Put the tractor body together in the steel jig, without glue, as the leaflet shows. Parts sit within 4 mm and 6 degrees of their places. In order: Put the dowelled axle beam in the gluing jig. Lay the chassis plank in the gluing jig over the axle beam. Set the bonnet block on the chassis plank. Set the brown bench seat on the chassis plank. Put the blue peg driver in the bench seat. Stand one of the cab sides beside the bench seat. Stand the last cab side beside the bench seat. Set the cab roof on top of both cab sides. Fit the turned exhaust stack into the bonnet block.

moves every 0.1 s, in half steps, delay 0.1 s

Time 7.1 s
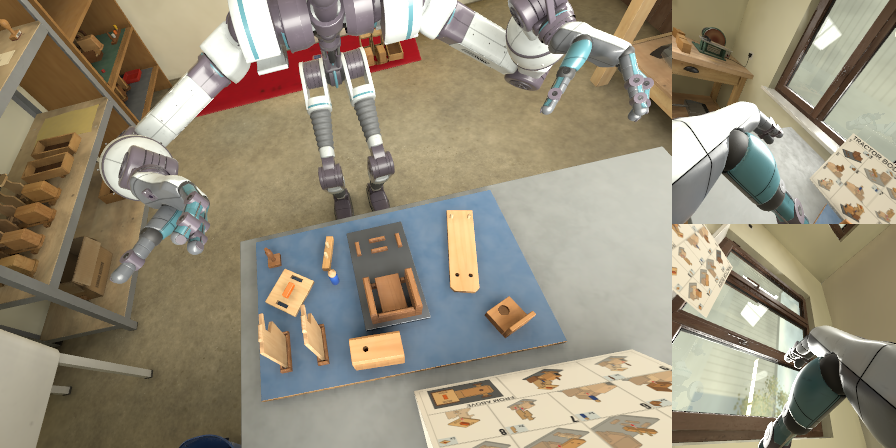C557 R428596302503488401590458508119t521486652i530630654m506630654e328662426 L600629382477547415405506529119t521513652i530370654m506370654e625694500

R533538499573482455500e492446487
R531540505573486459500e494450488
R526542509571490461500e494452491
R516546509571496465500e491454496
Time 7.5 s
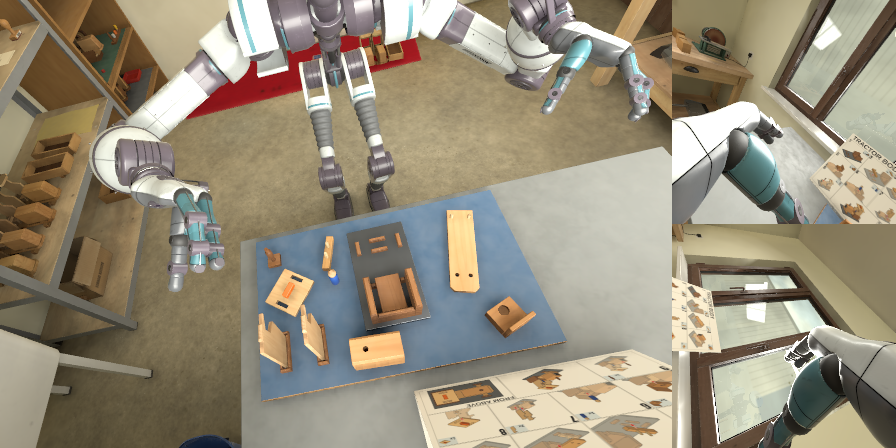C557 R435607302518535408573433488119t521486652i530630654m506630654e327653422 L600629382477547415405506529119t521513652i530370654m506370654e625695500

R500552507570502470500e491456498
R482552507569506474500e492460501
R470552507570508477500e488460506
R463552510566512479500e490464507
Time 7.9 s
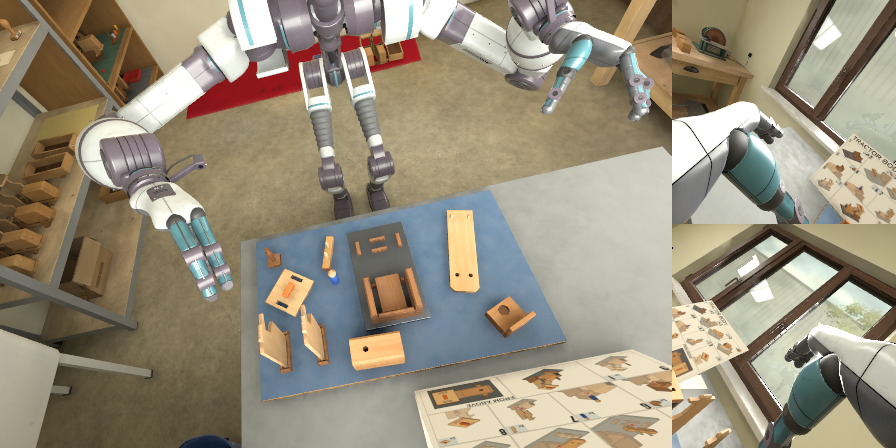C557 R435617304526567430559432457119t521486652i530630654m506630654e326644422 L601629382477547415405506530119t521513652i530370654m506370654e625695500

R459546512562514484500e488466509
R460540517558514486500e492472507
R462536521555512486500e491474508
R465530524551512485500e490474510
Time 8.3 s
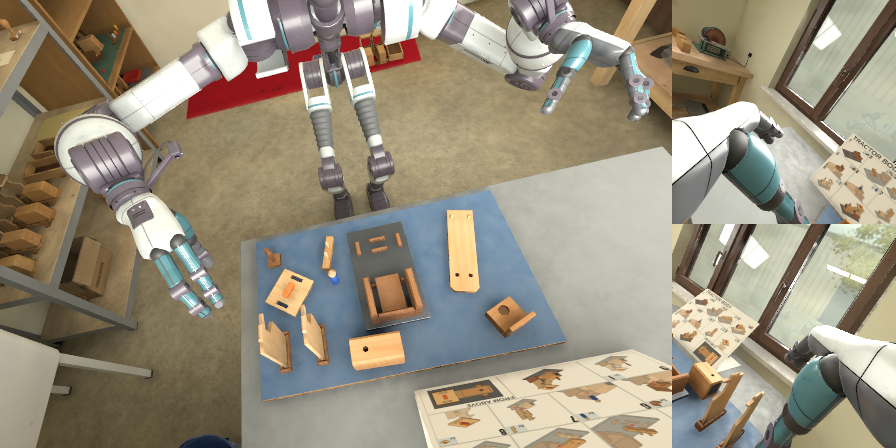C557 R427629309532588466545454423119t521486652i530630654m506630654e324637424 L600629382477547415405506530119t521513652i530370654m506370654e625695500

R467522525547512487500e491478508
R471516526540512490500e494482508
R474512525536510492500e494482508
R477510525533508492500e494484508
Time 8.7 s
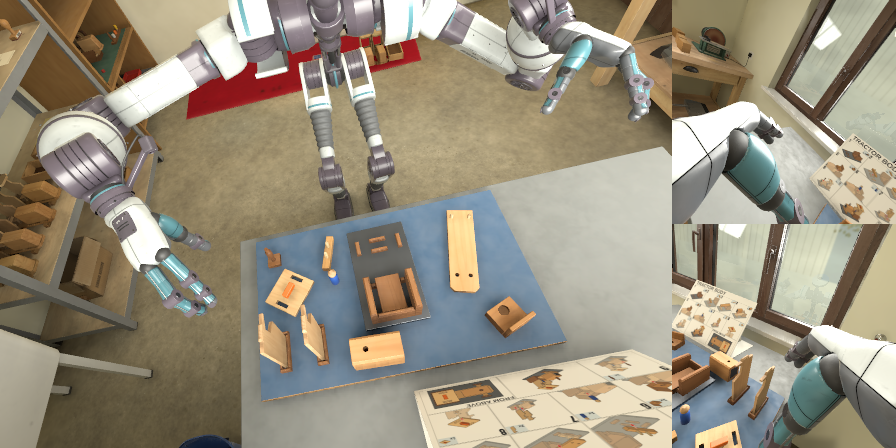C557 R421634316539592491534477409119t521486652i530630654m506630654e322633426 L600629382476547415405506530119t521513652i530370654m506370654e625695500

R480508523530506493500e496488505
R484504518525506493500e496486505
R488502516519504494500
R489502514515504496500
